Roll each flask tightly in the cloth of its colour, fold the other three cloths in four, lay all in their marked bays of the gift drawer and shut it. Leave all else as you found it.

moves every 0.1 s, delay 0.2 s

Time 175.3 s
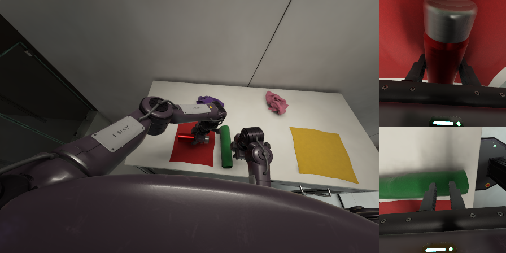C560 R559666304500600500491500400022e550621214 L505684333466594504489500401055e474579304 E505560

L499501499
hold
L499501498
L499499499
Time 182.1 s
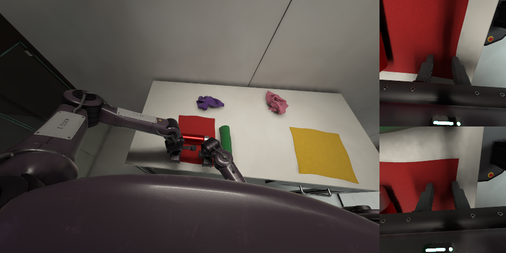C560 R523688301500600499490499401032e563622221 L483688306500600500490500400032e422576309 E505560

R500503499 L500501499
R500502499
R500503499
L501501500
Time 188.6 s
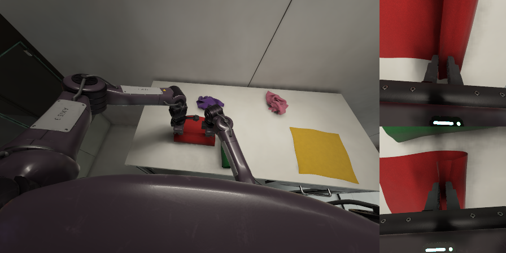C560 R527674337500600500490500400025e551620250 L487674341500600500490500400029e430566313 E505560

R502499508 L502499508
R502499509 L502499509
R502500510 L501499510
R501499512 L501499511
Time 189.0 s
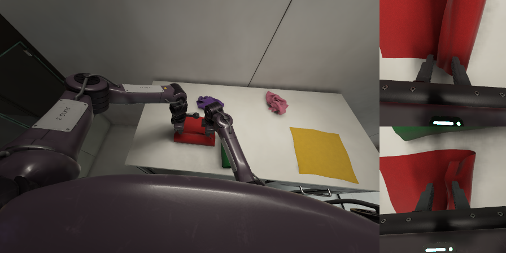C560 R527674340500600500490500400032e551619253 L488673345500600500490500400032e432566314 E505560

R501498513 L501498513
R501496513 L501496514
R502495513 L502495513
R502495511 L502495511
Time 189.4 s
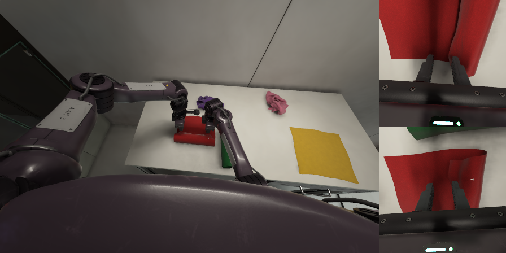C560 R528673346500600500490500400032e550617259 L488673350500600500490500400032e435566314 E505560

R501496507 L501496507
hold
hold
hold
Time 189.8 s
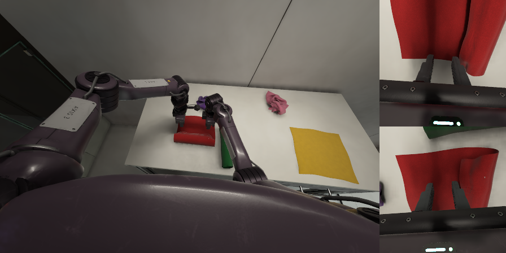C560 R528672351500600500490500400032e550616262 L489672355500600500490500400032e438566314 E505560

hold
hold
hold
hold
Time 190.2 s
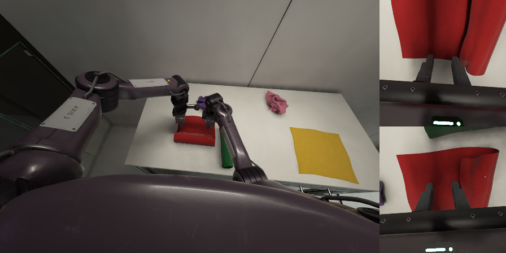C560 R528672351500600500490500400032e550616262 L489672355500600500490500400032e438566315 E505560

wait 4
Le500512497
Le499520495
L500500498e499522493
Le500522492
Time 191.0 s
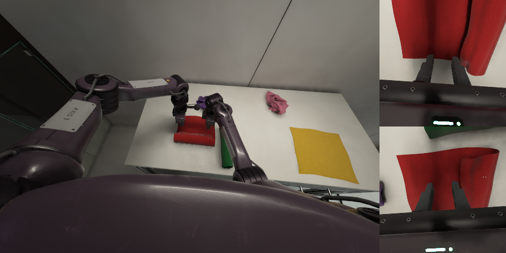C560 R528672351500600500490500400032e550616262 L488671355500600500490500400032e436570313 E505560

Le502521492
Le503520492
Le504520491
Le505520491
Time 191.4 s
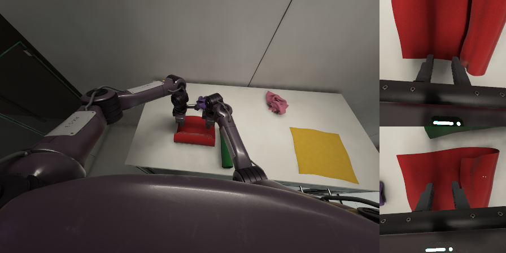C560 R528672351500600500490500400032e550616262 L489671355500600500490500400032e435579310 E505560

Le506519491
Le508518491
Le509516490
Le510515491
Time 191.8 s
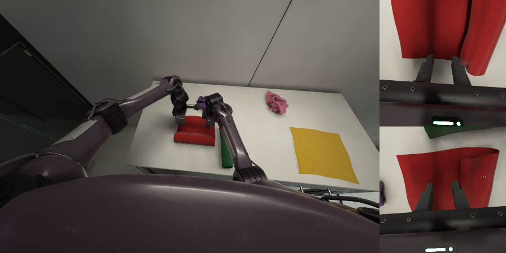C560 R528672351500600500490500400032e550616262 L489671355500600500490500400032e436588305 E505560

Le510515490
Le511515490
Le512514490
Le512513490
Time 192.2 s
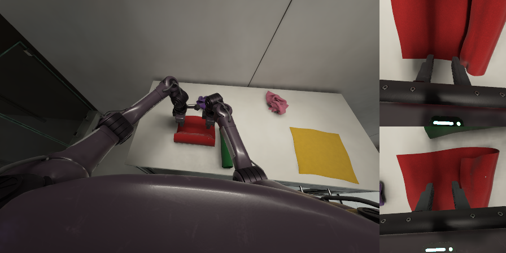C560 R528672351500600500490500400032e550616262 L489672355500600500490500400032e439595300 E505560

Le513512490
Le513511489
Le513511488
Le513511488
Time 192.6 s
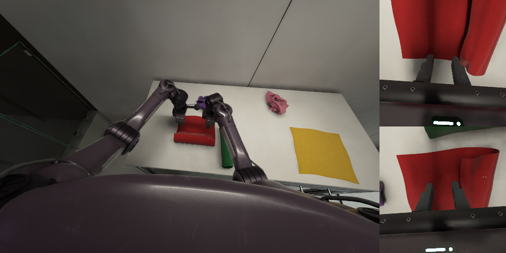C560 R528672351500600500490500400032e550616262 L489672355500600500490500400032e444602294 E505560

Le513511487
L500499499e512510487
Le510509487
Le508509487
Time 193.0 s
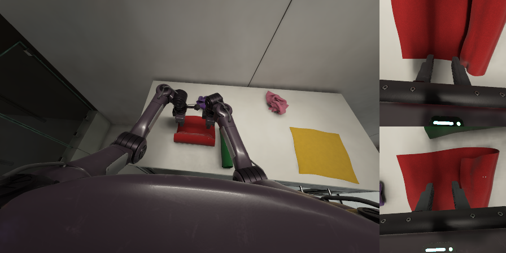C560 R528672351500600500490500400032e550616263 L489672355500600499490499400032e450607288 E505560

Le506508487
R500500500 L500499499
R501501502 L500500501
R501502505 L501502506
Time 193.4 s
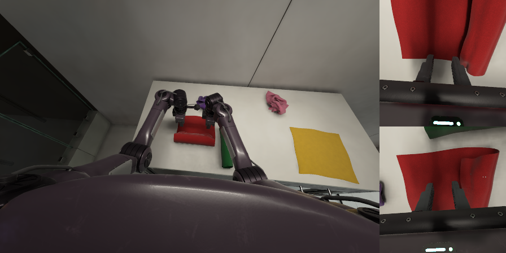C560 R528672351500600500490500400032e550616263 L489672355500600499490500400032e453611282 E505560

R502504509 L502504509
R502506512 L503506512500501500500
R503508514500501500500 L503508514
R503509515 L503509516
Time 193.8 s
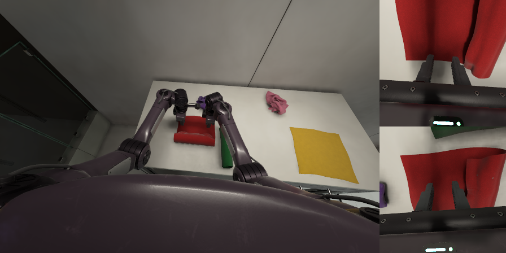C560 R529674355500600500490500400032e550614267 L490674359500600499490499401032e452608287 E505560

R503510515 L503510516
R503511515 L502511516501501500500
R502511515501501501500 L502511515
R502511515 L502511514
